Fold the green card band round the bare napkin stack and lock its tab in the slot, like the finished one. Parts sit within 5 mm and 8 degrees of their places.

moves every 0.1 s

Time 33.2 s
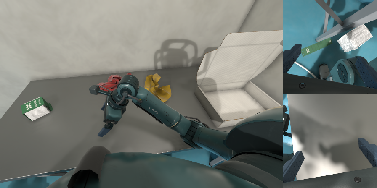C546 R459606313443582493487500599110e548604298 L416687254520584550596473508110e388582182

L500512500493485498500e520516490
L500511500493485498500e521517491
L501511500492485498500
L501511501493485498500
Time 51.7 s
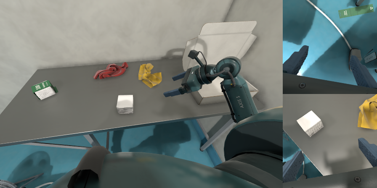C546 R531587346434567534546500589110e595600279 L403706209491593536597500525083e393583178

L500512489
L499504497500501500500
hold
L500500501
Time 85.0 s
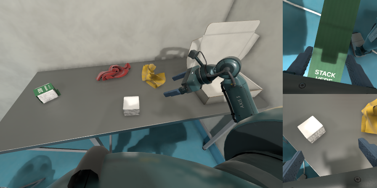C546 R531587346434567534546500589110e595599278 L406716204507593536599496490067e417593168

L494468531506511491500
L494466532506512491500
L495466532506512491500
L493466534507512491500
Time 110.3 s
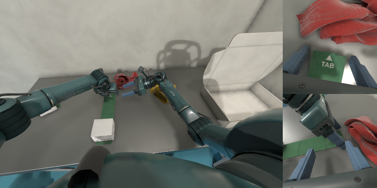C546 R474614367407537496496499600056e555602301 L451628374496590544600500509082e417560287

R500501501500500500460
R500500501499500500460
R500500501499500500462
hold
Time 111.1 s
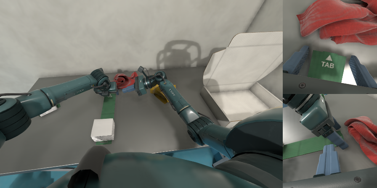C546 R474614367407537496496500600000e555602301 L451628374496590544600500509082e417560287

hold
hold
R500502501
hold
hold
hold
L500506501
L500507501500500499500
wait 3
L500507501500500500500
hold
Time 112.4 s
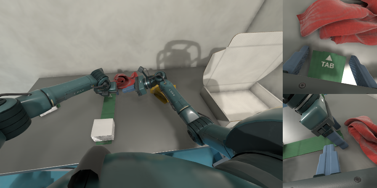C546 R474614367407537496496500600000e555602301 L451628374496590544600500509082e417560287

hold
L500505501500500500497
L500503501
L500502501
L499501500500500500497
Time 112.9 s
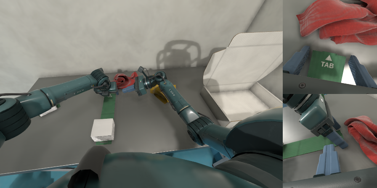C546 R474614367407537496496500600000e555602301 L451628374496590544600500509079e417560287

hold
L499501501500500500497
hold
L500501501500500500497
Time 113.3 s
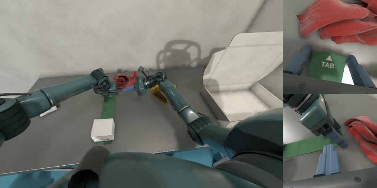C546 R474614367407537496496500600000e555602301 L451628374496590544600500509073e417560287

hold
L500501500500500500497
hold
L500501500500500500497
hold
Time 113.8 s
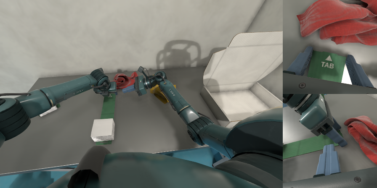C546 R474614367407537496496500600000e555602301 L451628374496590544600500509067e417560286

hold
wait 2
L500496500503500500500
L500490500506500501500
L500486500507500501500
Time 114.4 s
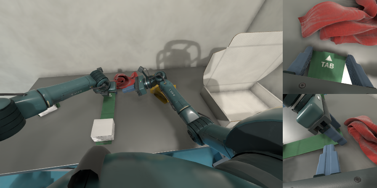C546 R474614367407537496496500600000e555602301 L451625374495587549600500509067e415559286

L500487499507500500500
L500488499507500500500
L499488498507500501500
L500488498507500501500e490494496
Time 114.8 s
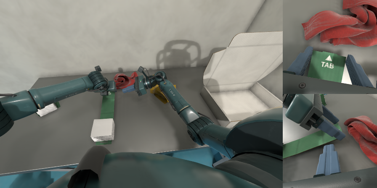C546 R474614367407537496496500600000e555602301 L451620373495582558600500509067e410558284

L500488498507500501500e491493497
L500487499508500500500
R498501499 L500488498507500500500
R488505498 L501488497507500501500
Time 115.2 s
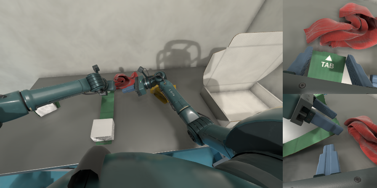C546 R473614366407537496496500600000e555602301 L451615372494575566600500509067e405556282

R477510498 L501488497507500501500
R470513497 L500489498507500500500
R468513497 L499490498506500500500
R470512497501500499500 L500496499
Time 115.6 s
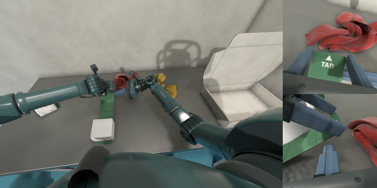C546 R461620365407537496496500600000e548602301 L451610371494568573600499509067e402556280

R475511497 L500502500500500500500
R486507498 L500506502497500500500
L500507502495500500500
L501504501
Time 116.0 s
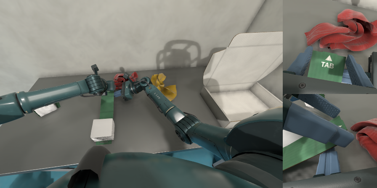C546 R455622365407538496496500600000e543601302 L451613372494571570600500509067e403556281

R500500500
hold
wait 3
R500499500
hold
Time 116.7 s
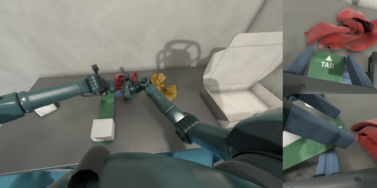C546 R455622365407538496496500600000e543601302 L451613372494571570600500509067e404556281

hold
hold
L500501500500500500514
hold
hold
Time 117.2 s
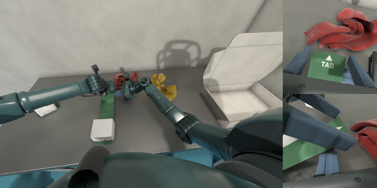C546 R455622365407538496496500600000e543601302 L451613372494572570600500509074e404556281

hold
hold
hold
L500496498
L500488495
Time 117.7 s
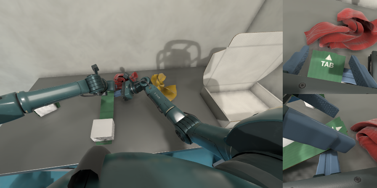C546 R455622365407538496496500600000e543601302 L451612371494572570600500509081e403556281

L500483494
L500482494
L500487495e495489499
hold
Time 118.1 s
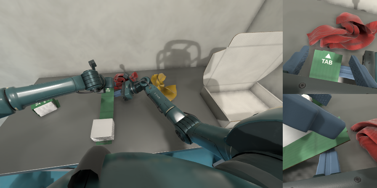C546 R455622365407538496496500600000e543601302 L451605369494571570600500509081e401551280

hold
hold
hold
L498497487501505500460
L496494473502510500460
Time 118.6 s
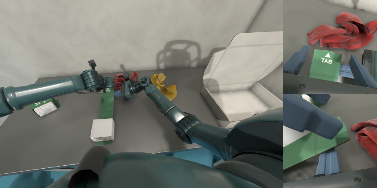C546 R455622365407538496496500600000e543601302 L451605368494571570600500508081e399551279

L493491461503515499460
L493490454504518499500
L494491452504519499500e461491458
L495492454504519499460
